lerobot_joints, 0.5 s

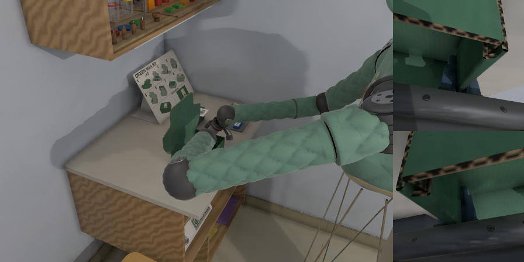R joints 29 35 -48 99 22 -70 45, 808 -203 27, 51 1 -86, -3 100 0, 9. L joints 67 28 -103 96 32 -66 90, 798 27 36, 52 1 -85, -3 100 0, 9. Torso joints 851. Base. Camera 150 1107 1048, 40 -74 -55, -88 -48 1
{"right_j1.pos": 28.8, "right_j2.pos": 35.1, "right_j3.pos": -48.1, "right_j4.pos": 98.7, "right_j5.pos": 22.4, "right_j6.pos": -70.4, "right_j7.pos": 45.2, "right_grip.pos": 8, "left_j1.pos": 67.4, "left_j2.pos": 28.0, "left_j3.pos": -102.6, "left_j4.pos": 96.1, "left_j5.pos": 31.8, "left_j6.pos": -65.9, "left_j7.pos": 89.7, "left_grip.pos": 8, "t1.pos": 850.9, "forward.pos": 0.0, "left.pos": 0.0, "turn_left.pos": 0.0}

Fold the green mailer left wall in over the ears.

{"right_j1.pos": 28.5, "right_j2.pos": 35.2, "right_j3.pos": -48.1, "right_j4.pos": 98.9, "right_j5.pos": 21.8, "right_j6.pos": -69.0, "right_j7.pos": 45.0, "right_grip.pos": 4, "left_j1.pos": 66.3, "left_j2.pos": 27.2, "left_j3.pos": -103.4, "left_j4.pos": 94.0, "left_j5.pos": 30.9, "left_j6.pos": -64.6, "left_j7.pos": 90.3, "left_grip.pos": 8, "t1.pos": 851.6, "forward.pos": 0.0, "left.pos": 0.1, "turn_left.pos": 0.0}
